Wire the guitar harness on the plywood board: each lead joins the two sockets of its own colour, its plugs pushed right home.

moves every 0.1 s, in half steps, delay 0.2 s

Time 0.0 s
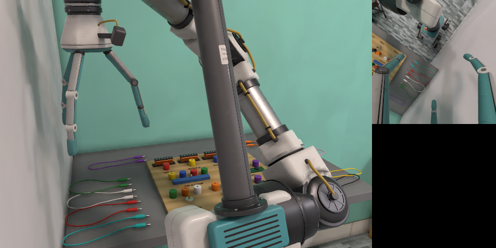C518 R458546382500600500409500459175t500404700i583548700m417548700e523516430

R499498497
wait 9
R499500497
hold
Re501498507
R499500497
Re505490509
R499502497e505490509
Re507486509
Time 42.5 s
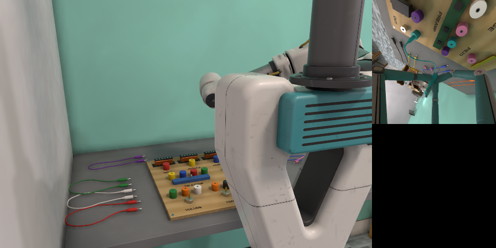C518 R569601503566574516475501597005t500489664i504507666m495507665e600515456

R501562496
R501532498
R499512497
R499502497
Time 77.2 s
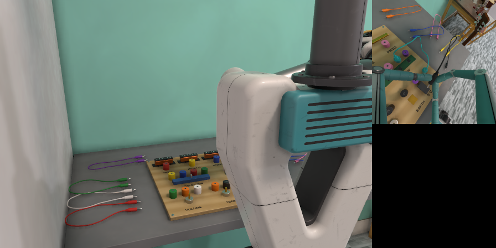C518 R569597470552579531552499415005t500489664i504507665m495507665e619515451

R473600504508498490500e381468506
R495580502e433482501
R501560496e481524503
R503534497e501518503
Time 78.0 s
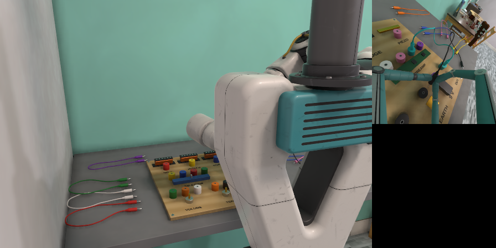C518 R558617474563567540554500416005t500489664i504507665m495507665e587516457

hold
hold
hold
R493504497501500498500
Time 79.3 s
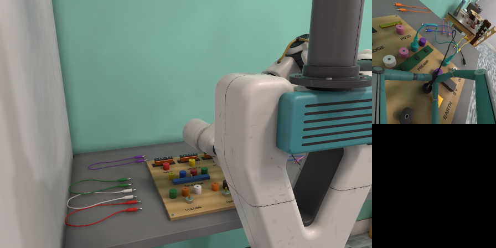C518 R555620473563566540554499416005t500489664i504507665m495507665e583519457

R490498492499500504500
R489496491498500506500
R489496491495500507500
R487496490495500507500
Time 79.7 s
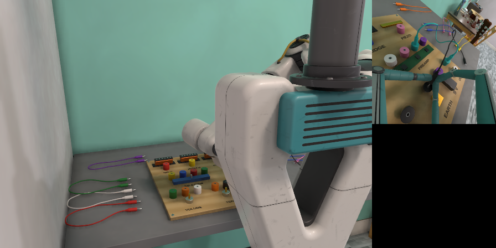C518 R555620473563567540554500416005t500489664i505507665m496507665e583519457

R487496490494500509500
R485496490494498509500
R485496490494498509500
R485496490494500509500
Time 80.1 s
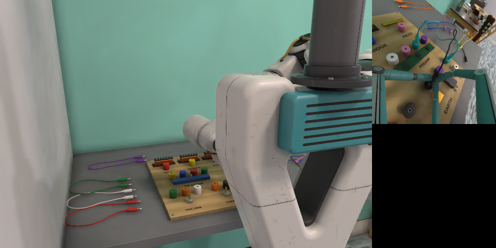C518 R554620472560571538553500415005t500489664i506507665m497507666e585518457

R487498490495500507500
R489500491495500507500
Rm510488490
R491502494499500504500
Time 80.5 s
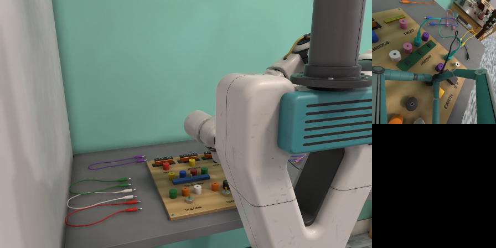C518 R552620471556575535554499416006t500490664i506507666m498508666e588518457

R493504497
R494506498
R496508499
R497506501
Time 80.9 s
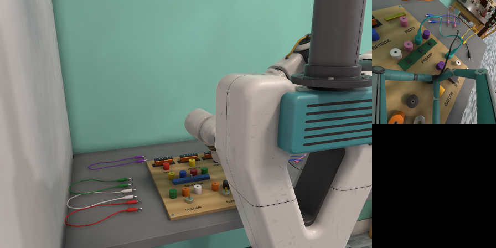C518 R551621470555576534554499416006t500490664i507507666m498508666e589518457

R500504500
hold
hold
R500502500
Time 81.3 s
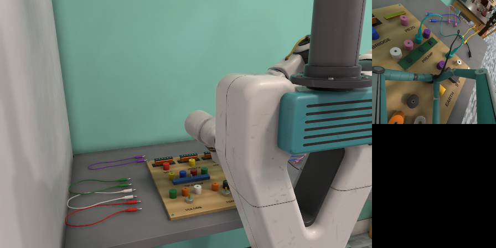C518 R551621470554577534554499416006t500490664i507507666m498508666e589518457

hold
hold
hold
Rt500512494m509487489
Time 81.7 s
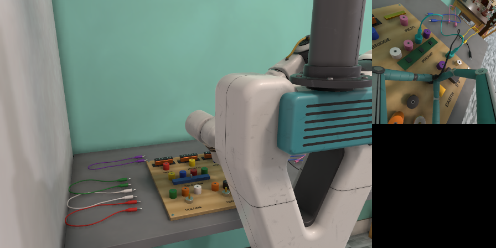C518 R551622470554577534554500416005t500490664i507507666m498508666e589519457

R499498497
hold
hold
hold
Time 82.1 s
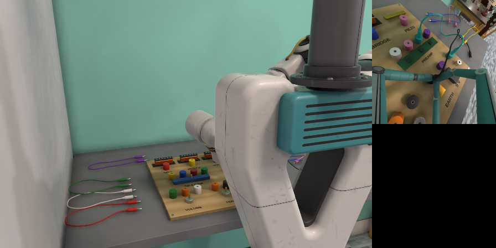C518 R551622470554577534554500416005t500490664i507507666m498508666e589519457

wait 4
Ri487489490m508487489
Ri488489490m507487489
Rm508487489
Rt500512495
Rt500510496i491491492m507490491
R498500499499500502500t500504498i497496497m501496497
R497500501498500506500t500499500i502500500m498500500
R499500502494500509500i503500500m496501500
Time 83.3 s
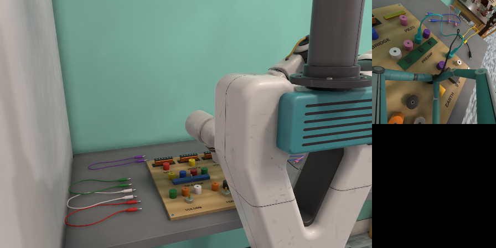C518 R551622470554577534554499416005t500490664i507507666m498508666e589518457

R499498502493500512500t500498500i503501500m496501500
R500494500487500521500i502500500
R500490500481500531500m499500500
R500486500476500538500i499499500
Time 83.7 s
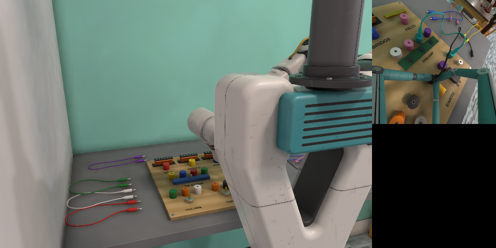C518 R551622470551580532554500416010t500488664i509508666m495509666e592518457

R500484500473500541500t500501500m501500500
R500484500473500541500t500503500i499500500
R498482499474500539500
R498480499476500538500i499500500m502500500
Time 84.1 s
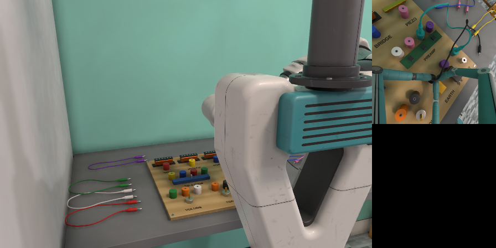C518 R550621470534591522554500416011t500487664i510508666m494509666e608517455

R498480499476500538500m502499500
R498482499480500533500t500501499
R498484499483500526500t500501499
R498490499490500515500m501499499
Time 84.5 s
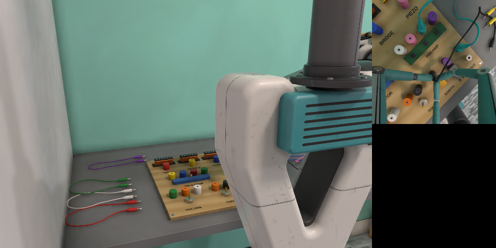C518 R548620469515598509554500416010t500489664i509508666m495510666e625518449

hold
Rt500498501i502500500m496500500
Rt500498502i502500501m494501501
Rt500498502i502500501m494501501
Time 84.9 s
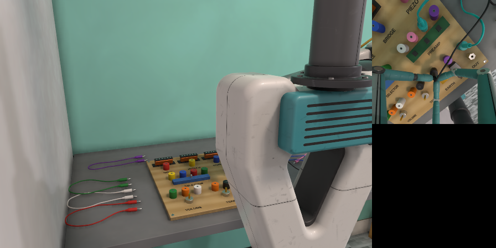C518 R547618469501600500554500416008t500490663i509508666m496509666e632519446

Rt500498502i502500501m496499501
R500496496t500502502i498497501m502495501
R499494493i497497501m502495501
Rt500504501m503496500
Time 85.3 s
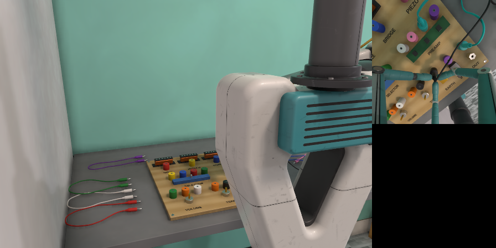C518 R547618469500600500554500416013t500488666i511508667m490509667e632519446

R498496495t500504500i496497500m504497500
Rt500505500i496497500m504498500
R499502497t500499500i500499500m504498500
Rt500504497i495497497m505498497
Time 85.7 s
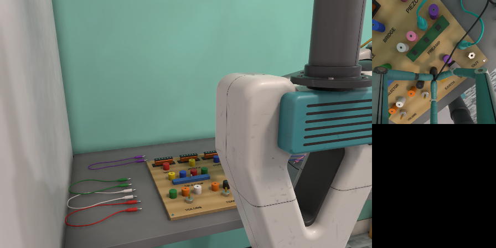C518 R547617468500600500554500416004t500491668i508505668m493504667e632519446

Rt500514490i483490488m516491488
Rt500523483i473485479m525486479
Rt500525481i469482474m529484475
Ri469482475
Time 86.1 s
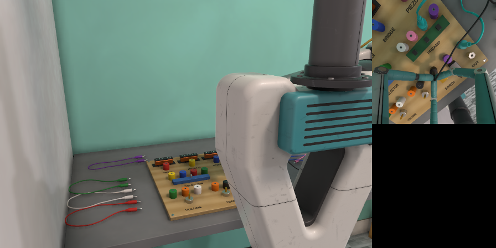C518 R547617468500600500554500416002t500493667i508505668m495503667e632519446

hold
hold
R496504500
R493508501e495500502
R492512503
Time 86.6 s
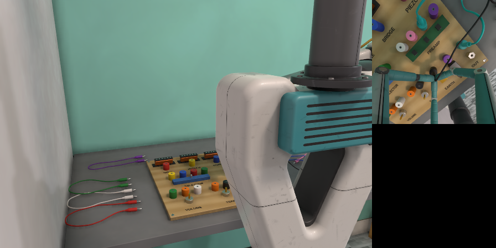C518 R547618468501600500554499416001t500495665i508505667m495504667e632519446

R493516501
R493520501
R496524500
R497526501m527482478
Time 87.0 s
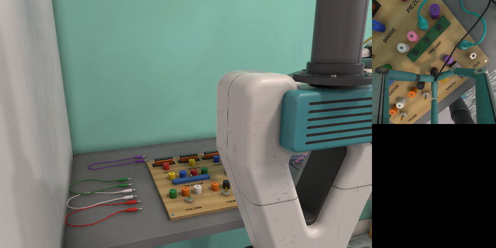C518 R547618469501600500554500416002t500495665i509506667m496504666e631518446

R497522501
R497522501
hold
hold
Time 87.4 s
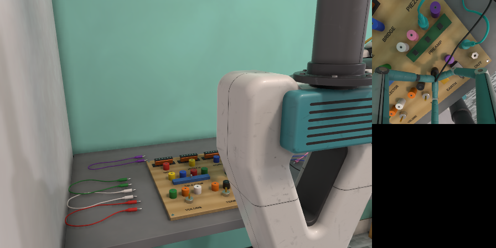C518 R546619469501600501554500416002t500496664i509506666m496505665e630519447

R497512501t500519486i471482479m525482481
R499504502t500508494i483489489m513490491
R497498501t500493501i499499498m496500500
R497490501t500486504i507503502m488504503
R497474501t500485504i509504502m486505503
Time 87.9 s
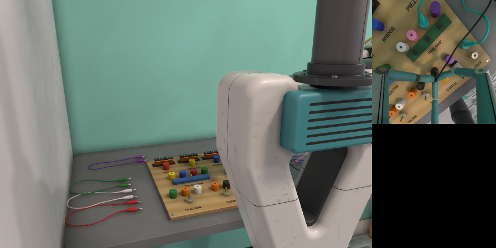C518 R546619468501600500554500416002t500495664i509506666m496505665e630519447

R499454497500502500500t500491503i509504503m490505503
R506426496500508500500t500498501i503501501m497502501
R512406496500520500500t500501500i499500500
R527416498500540500500m501499500e534462475
